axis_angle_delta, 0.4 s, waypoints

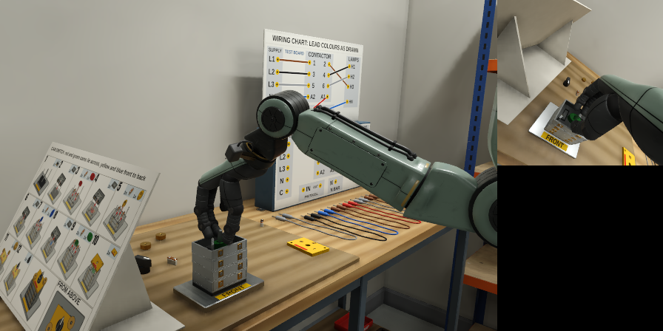R 430 288 130, -1 3 -100, 92 39 1, 22, tips 19 35 148, 30 76 150, 8 77 149, -13 48 76. Base. Camera -262 517 399, 91 -37 -19, -38 -93 2

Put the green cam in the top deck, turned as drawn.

position: 0.0 0.0 0.8; rotation: -0.01 0.01 1.00 0.5; gripper: 2.2; thumb: 0.0 0.0 0.0; index: 0.0 0.1 0.0; middle: 0.0 -0.1 0.0; ring: 0.0 0.0 0.3
base: 0.0 0.0 0.0
